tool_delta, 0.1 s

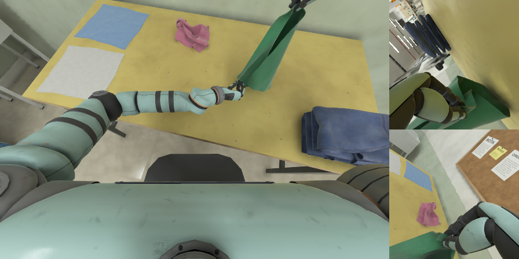R 231 187 364, -13 97 22, -50 -26 82, 0, tips 13 32 105, 18 44 106, 3 42 106. L 173 438 340, 42 24 87, -90 0 43, 0, tips 12 -31 106, 18 -42 106, 3 -40 106. Base. Head 0 63. Camera 1325, 0 95 32, 100 0 0

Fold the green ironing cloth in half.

R500500500t504535480i498477487m502488493 L500500500500500500500t505461478i496525486m502513491 B499501497 E500499
